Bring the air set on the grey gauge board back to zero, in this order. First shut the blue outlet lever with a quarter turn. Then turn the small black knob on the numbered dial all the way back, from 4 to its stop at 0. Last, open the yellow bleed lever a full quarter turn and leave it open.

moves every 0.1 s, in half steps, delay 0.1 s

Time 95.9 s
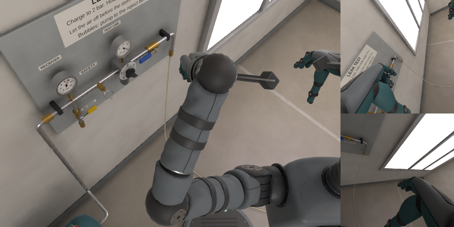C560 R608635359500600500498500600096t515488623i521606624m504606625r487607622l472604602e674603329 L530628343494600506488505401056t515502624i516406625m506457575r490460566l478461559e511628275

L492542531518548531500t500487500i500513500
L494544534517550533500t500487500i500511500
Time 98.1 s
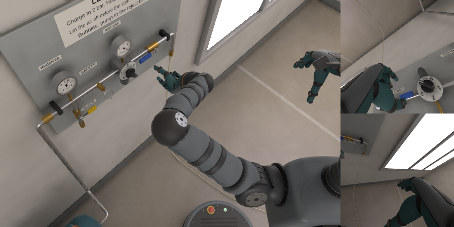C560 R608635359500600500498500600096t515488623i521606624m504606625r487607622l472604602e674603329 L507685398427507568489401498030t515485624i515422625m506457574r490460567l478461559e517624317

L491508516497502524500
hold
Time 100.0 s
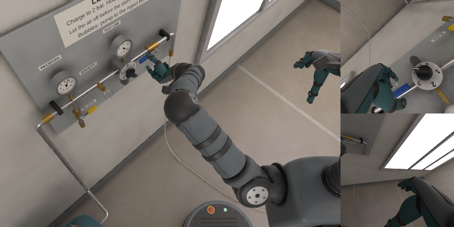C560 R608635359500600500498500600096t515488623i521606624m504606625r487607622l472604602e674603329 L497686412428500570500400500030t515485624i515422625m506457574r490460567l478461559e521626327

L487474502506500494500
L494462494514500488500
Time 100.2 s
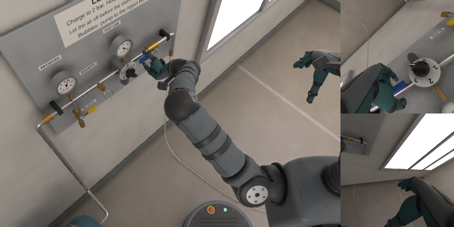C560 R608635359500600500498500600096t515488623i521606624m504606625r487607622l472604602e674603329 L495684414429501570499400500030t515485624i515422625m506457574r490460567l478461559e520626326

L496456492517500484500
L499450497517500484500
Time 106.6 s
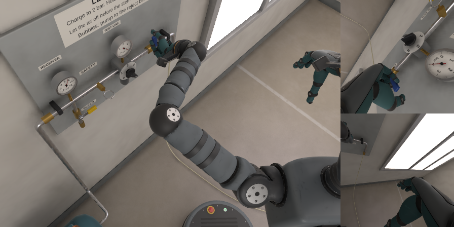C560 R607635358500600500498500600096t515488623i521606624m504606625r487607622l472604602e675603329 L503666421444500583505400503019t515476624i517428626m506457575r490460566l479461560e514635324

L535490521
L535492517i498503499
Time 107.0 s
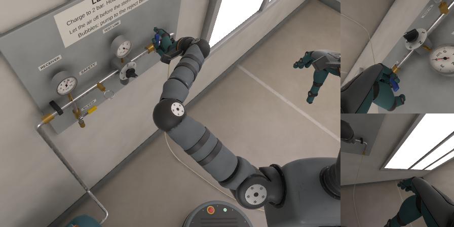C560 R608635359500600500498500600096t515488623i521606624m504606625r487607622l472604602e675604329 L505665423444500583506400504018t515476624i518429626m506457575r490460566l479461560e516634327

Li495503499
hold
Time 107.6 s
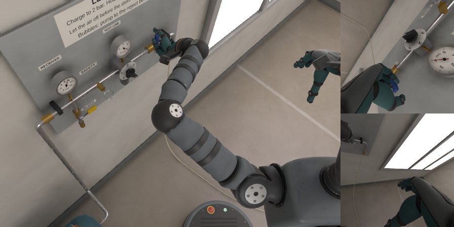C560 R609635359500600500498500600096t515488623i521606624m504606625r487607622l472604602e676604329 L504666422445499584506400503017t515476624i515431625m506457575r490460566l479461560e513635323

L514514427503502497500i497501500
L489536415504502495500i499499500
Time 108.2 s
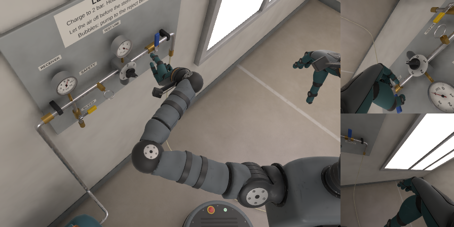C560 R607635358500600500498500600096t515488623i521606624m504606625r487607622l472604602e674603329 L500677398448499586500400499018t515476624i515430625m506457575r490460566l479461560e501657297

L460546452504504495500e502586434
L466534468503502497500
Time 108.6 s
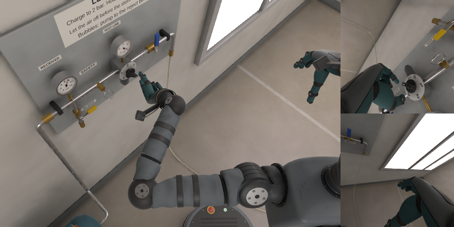C560 R608635359500600500498500600096t515488623i521606624m504606625r487607622l472604602e675603329 L492686389451499587496400496018t515476624i515430625m506457575r490460566l479461560e502671286

L501500498
hold
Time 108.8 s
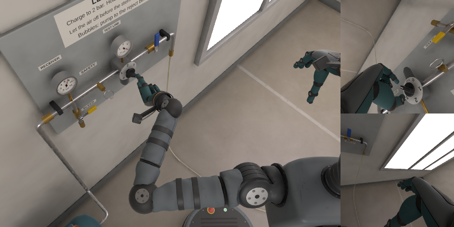C560 R608635359500600500498500600096t515488623i521606624m504606625r487607622l472604602e675603329 L492687389451499587497400497018t515476624i515430625m506457575r490460566l479461560e502671286

hold
L489498509
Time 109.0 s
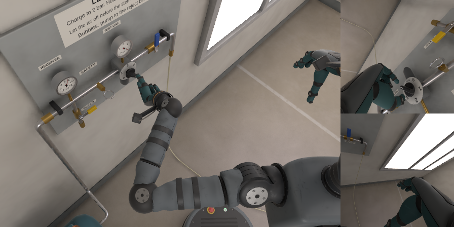C560 R608635359500600500498500600096t515488623i521606624m504606625r487607622l472604602e674603329 L492687389451499587497400497018t515476624i515430625m506457575r490460566l479461560e502671286

L474496523501502498500t500499500i500501500
L478498523506502494500t500498500i501502500
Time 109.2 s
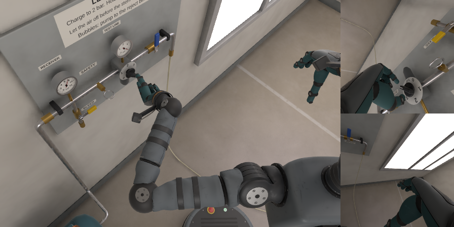C560 R608635359500600500498500600096t515488623i521606624m504606625r487607622l472604602e674603329 L490687391451499587496400497018t515476624i515430625m506457575r490460566l479461560e502669288

L488500513515500486500t501490498i502510498m500500498r500500498l500500499
L497500503530500470500t500497500i500503500m500500499r499500500l500501500
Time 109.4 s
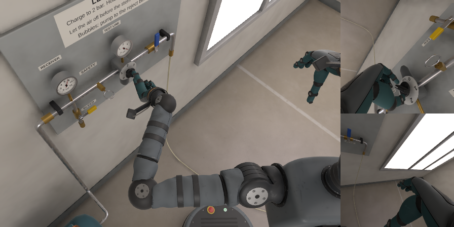C560 R608635359500600500498500600096t515488623i521606624m504606625r487607622l472604602e674603329 L487687393451498587493400493016t515475624i515432625m506457575r490460566l479461560e502670287

L503500499545502455500t500494499i500506499m500500499r500500499l500500499
L503502499557500444500t503487497i501512497m500500497r500500497l501500497
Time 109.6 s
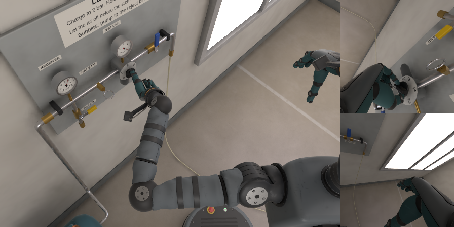C560 R608635359500600500498500600096t515488623i521606624m504606625r487607622l472604602e674603329 L487687394451492587479404480013t512474624i516435625m506457573r490460566l479461559e503676283

L506500502563500438500t506483496i501514496
L508498502566500435500t508485497i501513496m500500497r500500497
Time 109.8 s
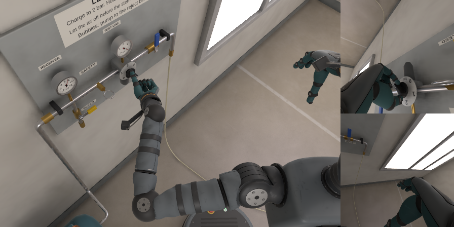C560 R608635358500600500498500600096t515488623i521606624m504606625r487607622l472604602e675603329 L487687394448485584459418460013t508473624i517435625m506457572r490460564l479461557e506684279

L506498502569500433500t507487498i500511497m500500497r500500497l501500498
L506496500570500436500t507489498i499509497m500500497l500500498
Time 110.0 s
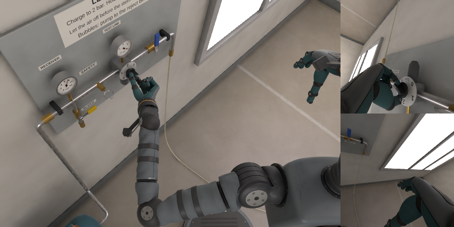C560 R608635359500600500498500600096t515488623i521606624m504606625r487607622l472604602e675603329 L487688394443478579442443442012t508473624i517435625m506457570r490460562l479461556e510691277

L506496500568500435500t508490498i499508498m500500497r500500497l500500498
L506494502569500433500t508491499i499507498m500500497r500499497l500500498
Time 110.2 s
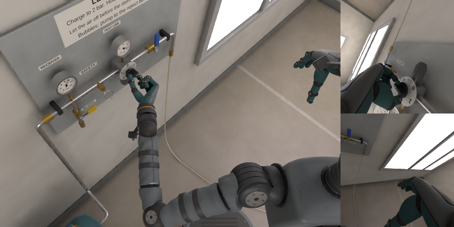C560 R608635359500600500498500600096t515488623i521606624m504606625r487607622l472604602e675603329 L487688394436474573432475431012t507473624i517435625m506456568r490460560l479461555e513695277

L506492500569500433500t508492499i499506499m500500497l500499498
L506492500568498435500t508493499e529548540
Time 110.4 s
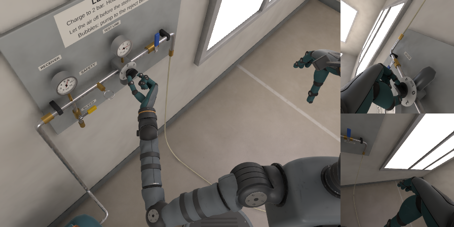C560 R608635359500600500498500600096t515488623i521606624m504606625r487607622l472604602e675603329 L487688394430473566430511429013t507473624i517435625m506456566r490460559l479461553e515700280

L504492499568498435500i499505499m500499498r499499499l500499499
L503490497569498433500t508494500i499504499m500499500r499498500l500499500
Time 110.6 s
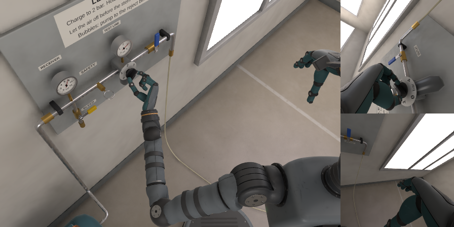C560 R608635359500600500498500600096t515488623i521606624m504606625r487607622l472604602e674603329 L487688395423476559437544436013t507474624i517435625m506456565r490459558l479460553e519705285

L503490497569498433500t508495500i499503499m500500502r500499501l500499501
L501490496569498433500t508496500i499502499m500500503r500500502l500500502
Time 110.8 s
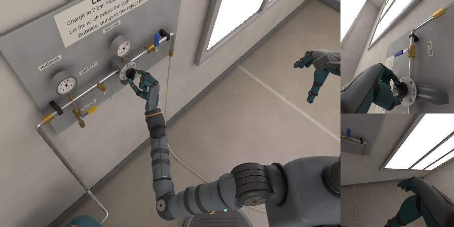C560 R608635359500600500498500600096t515488623i521606624m504606625r487607622l472604602e674603329 L488687395417482553452573451013t507474624i517435625m506456564r490458558l478459552e526712291

L501490496569498433500t508496500i498501500m500500503r500501503l501501502
L500492494567496433500m500500503r500501503l501501502
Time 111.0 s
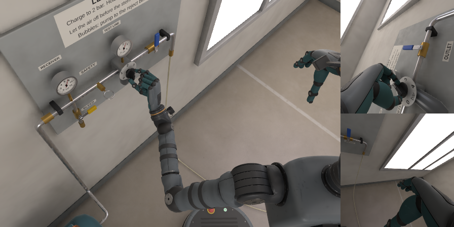C560 R608635359500600500498500600096t515488623i521606624m504606625r487607622l472604602e674603329 L488687395414490550473593473014t507474624i517435625m506456567r490458559l478459554e534717299

L500492494567498433500t508495500i498503500
L498492493567498433500e566512571
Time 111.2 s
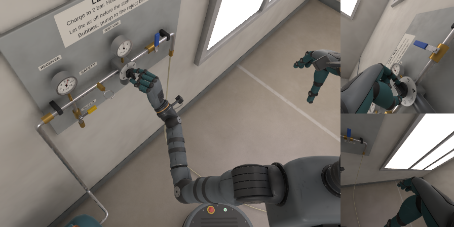C560 R608635359500600500498500600096t515488623i521606624m504606625r487607622l472604602e674603329 L488687395412499548498600498014t507474624i517435625m506456568r490459561l479460555e542720306

L496494492565498432500t508496500i498501500m500500501l500500501e564502570
L497496491565498432500r500500501e557494566
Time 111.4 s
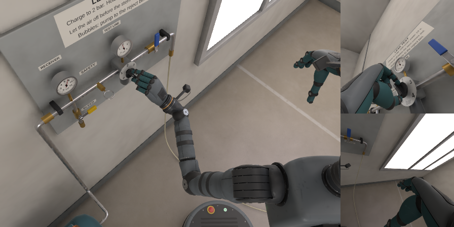C560 R608635359500600500498500600096t515488623i521606624m504606625r487607622l472604602e674603329 L488686395413508549522595523014t507474624i517435626m506456569r490459562l479460555e548720313

L495498490567498431500t508497500m500500502l500500501e532486558
L495500490569502433500i498500499r500500501l500500501e514484544
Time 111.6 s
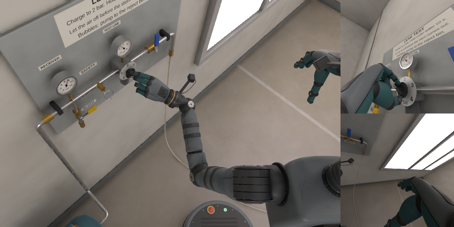C560 R608635359500600500498500600096t515488623i521606624m504606625r487607622l472604602e674603329 L488686395417517552544578545014t507474624i517435626m506456570r490459562l479460556e552719319

L495502490573506439500m500500502r500500502e503486530
L495506490577506442500l501500501e497488522
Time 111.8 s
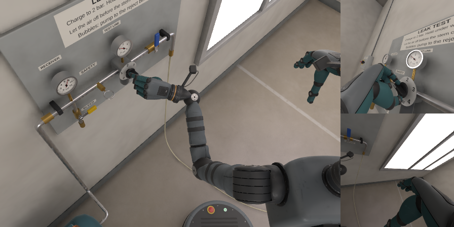C560 R608635359500600500498500600096t515488623i521606624m504606625r487607622l472604602e674603329 L488686395422521559560550562014t507474624i517435625m506456571r490459563l478460557e552718323

L497506491578504445500e498490520
L498508493578500445500t508494500i499503500e502490520
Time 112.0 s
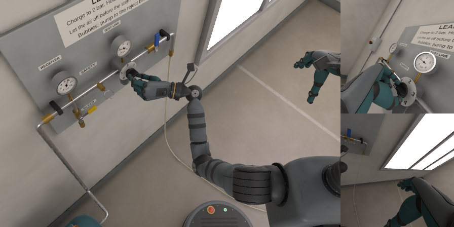C560 R608635358500600500498500600096t515488623i521606624m504606625r487607622l472604602e674603329 L487686394427517567569517571014t507475624i517435625m506456572r490459564l479460557e551717324

L500508494578498445500t508493499i499504499m500500499r500500498l500500499e500488519
L501508496566496456500m500500497r500500497l500500498e502492513
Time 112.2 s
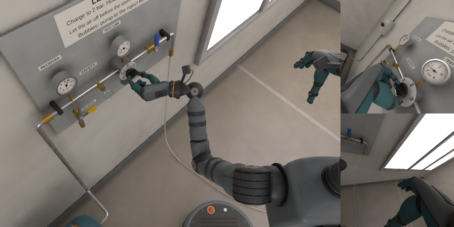C560 R608635358500600500498500600096t515488623i521606624m504606625r487607622l472604602e674603329 L487686394430510570568482571014t507475624i517435625m506456572r490459564l479460557e551715326

L503508499551494472500t508494499i498503499e496494505
L504506499530496484500e494498500
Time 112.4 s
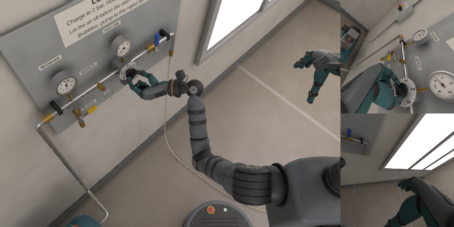C560 R608635359500600500498500600096t515488623i521606624m504606625r487607622l472604602e674603329 L487686394429503570563457565014t507475624i517435625m506456570r490459562l479460556e551715327

Lt508492499i498504499
Li498505499m500500499r500499499l500499499
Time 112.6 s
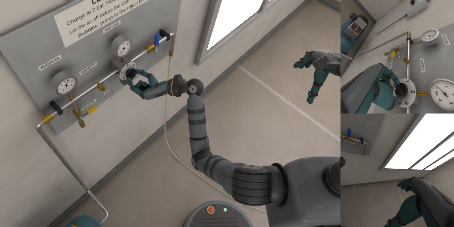C560 R608635359500600500498500600096t515488623i521606624m504606625r487607622l472604602e674603329 L487686394428500569560449562014t507475624i517435625m506456569r490459561l479460556e551714327

Lm500500498r500499498l500499498
hold
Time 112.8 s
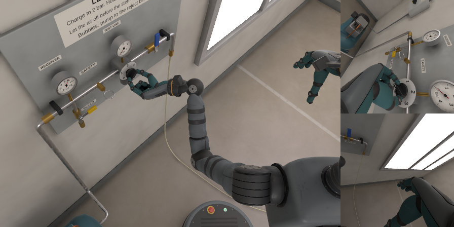C560 R608635359500600500498500600096t515488623i521606624m504606625r487607622l472604602e674603329 L487686394428500569559449562014t507474624i517435625m506456568r490459561l479460555e551714327

L504504499497502501500i500504499
L508504496483502516500t509495500i499502500m500500501r500500501l500500501
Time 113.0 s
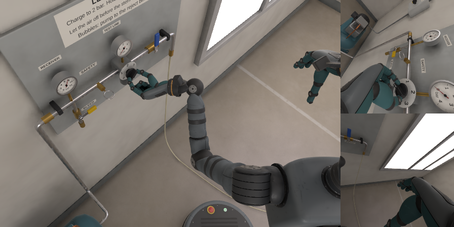C560 R608635359500600500498500600096t515488623i521606624m504606625r487607622l472604602e674603329 L487686394428500569559449562014t507474624i517435625m506456567r490458560l478459554e551714327

L514504490470504530500t508499500i498498500m500500505r500502503l501502503
L525502474466502536500t506505500i498493500m500500506r500502504l501502504
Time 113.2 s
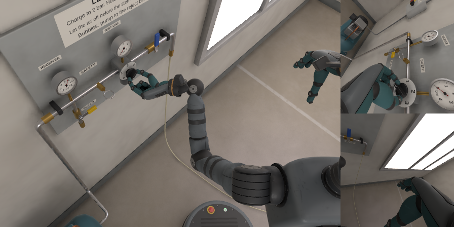C560 R608635359500600500498500600096t515488623i521606624m504606625r487607622l472604602e674603329 L487686394428500569563459566013t510473624i517434626m506456568r490459560l478459554e549716325

L533502456464502535500t504507500i498493499m500500506r500502504l500500502
L510514434457502543500m500500502r500500502l500500502
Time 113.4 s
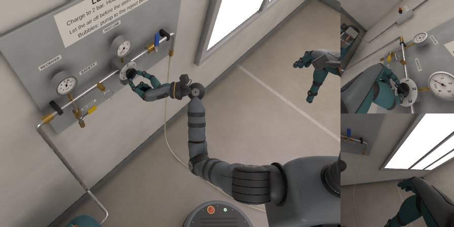C560 R608635359500600500498500600096t515488623i521606624m504606625r487607622l472604602e674603329 L491687391429500570568477570017t514476624i516430625m506456572r490460563l479461557e548718319

L475530419450500554500t500502500i499498500m500500501r500500502l500500502e439514380
L447536421447500557500
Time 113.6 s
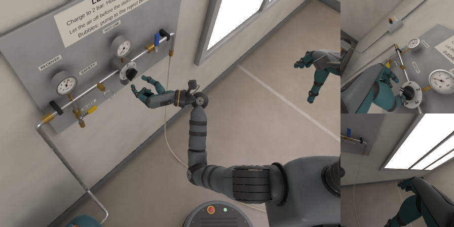C560 R609635359500600500498500600096t515488623i521606624m504606625r487607622l472604602e674603329 L491689383429500570570502571023t515479624i515427625m506456574r490461564l479461558e542720305

L434538429445500556500r500499501
L429540438445500554500l500500501
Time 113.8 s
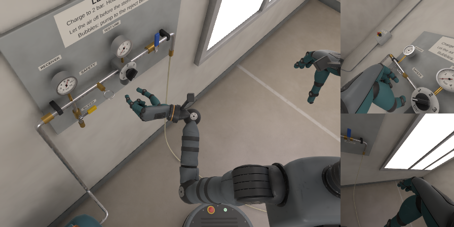C560 R608635358500600500498500600096t515488623i521606624m504606625r487607622l472604602e674603329 L484694374429500570567532568023t515479624i515427625m506456574r490461565l479461559e534718291

L427540446447500555500
L421540452447498555500e442442444
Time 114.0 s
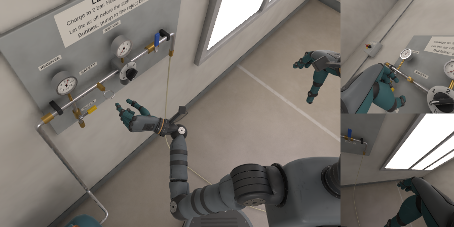C560 R608635358500600500498500600096t515488623i521606624m504606625r487607622l472604602e674603329 L475698368429500570557558558023t515479624i515427625m506456574r490460566l479461559e528712281

L421536459448498553500
L433528473458500541500
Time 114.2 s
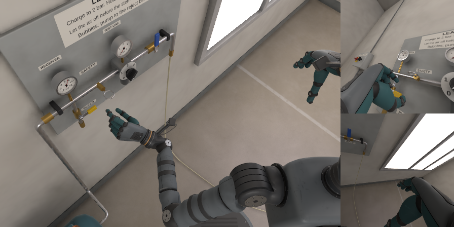C560 R608635359500600500498500600096t515488623i521606624m504606625r487607622l472604602e674603329 L466703363429500570542579543023t515479624i515427625m506456574r490460566l479461560e521706277

L450518487470500528500
L475508494485498516500
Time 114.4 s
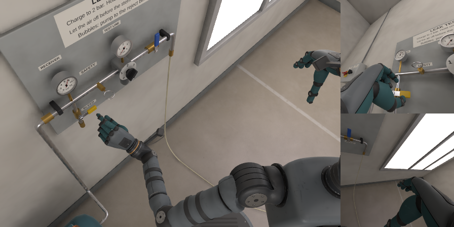C560 R608635359500600500498500600096t515488623i521606624m504606625r487607622l472604602e674603329 L459706361429500571530590530023t515479624i515427625m506456574r490460566l479461560e518703277

hold
hold
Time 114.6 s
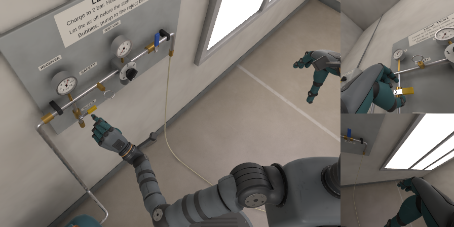C560 R608635359500600500498500600096t515488623i521606624m504606625r487607622l472604602e675603329 L457707360429500570526593526023t515479624i515427625m506456574r490460566l479461560e518702278

hold
hold
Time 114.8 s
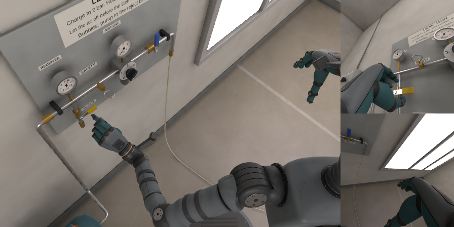C560 R608635359500600500498500600096t515488623i521606624m504606625r487607622l472604602e675603329 L457707360429500570526593527023t515479624i515427625m506456574r490460566l479461560e518702278

hold
L481498521
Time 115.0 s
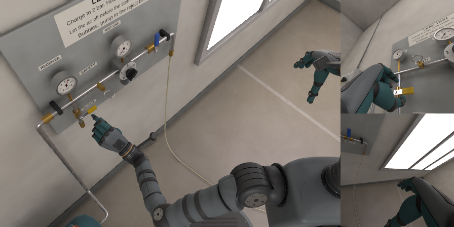C560 R608635359500600500498500600096t515488623i521606624m504606625r487607622l472604602e675603329 L457707360429500570526593527023t515479624i515427625m506456574r490460566l479461560e518703278

L462498541500498500500
L468494536
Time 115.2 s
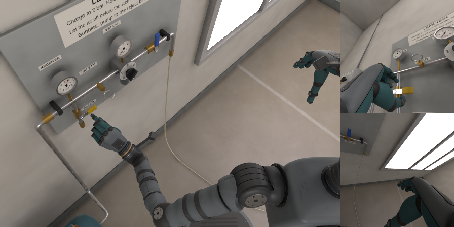C560 R608635358500600500498500600096t515488623i521606624m504606625r487607622l472604602e674603329 L454707364428500570526593527023t515479624i515427625m506456574r490460566l479461560e518703284

L484492518
L496482505503500497500
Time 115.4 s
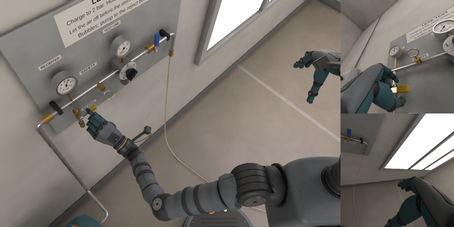C560 R608635359500600500498500600096t515488623i521606624m504606625r487607622l472604602e675603329 L450706367428500569526593527023t515479624i515427625m506456574r490460566l479461560e517703287

L501472498506500494500
L500466494515500486500
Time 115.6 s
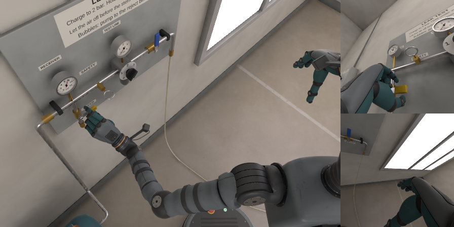C560 R608635359500600500498500600096t515488623i521606624m504606625r487607622l472604602e675603329 L450704368428500569527592528024t514480624i515427625m506456574r490460566l479461560e517703286

L496462492527500475500
L491460487535500467500t503491500e503502497
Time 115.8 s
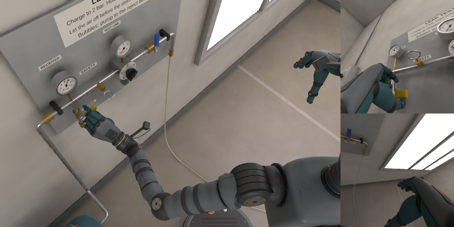C560 R608635359500600500498500600096t515488623i521606624m504606625r487607622l472604602e675603329 L449702367428501569534587534033t511489624i515427625m506456574r490460566l479461560e517703285

L489458482543500463500t507484500e503504499
L484460478545498462500t510478500e506508502
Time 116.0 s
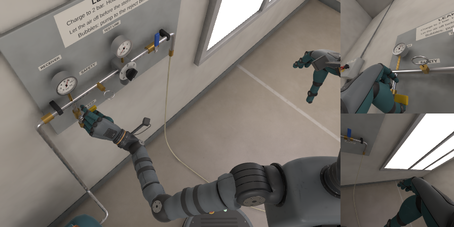C560 R608635359500600500498500600096t515488623i521606624m504606625r487607622l472604602e675603329 L448699366428502570546576545039t508495624i515427625m506456574r490460566l479461560e518704284

L479466473543498461500t511474499
L476474470541498462500t512472498
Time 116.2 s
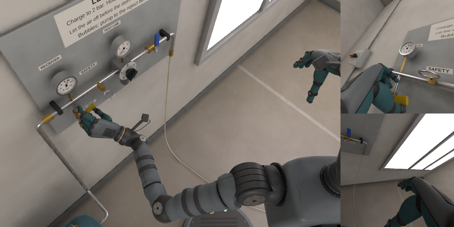C560 R608635359500600500498500600096t515488623i521606624m504606625r487607622l472604602e675604329 L447696365429501570556560556038t509494624i515427625m506456574r490460566l479461560e519705284

L474482469538498466500t511471497
L474488469535496469500t510470496
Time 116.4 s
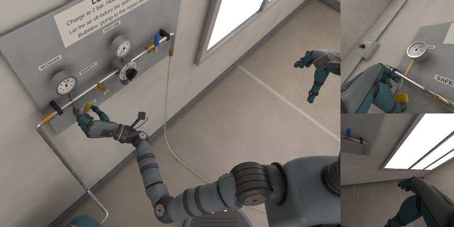C560 R608635359500600500498500600096t515488623i521606624m504606625r487607622l472604602e675603329 L444694362429501570564543564034t513490625i515427625m506456574r490460566l479461560e520706284

L476492470529496473500t508471495
L480496471520498483500t507472495
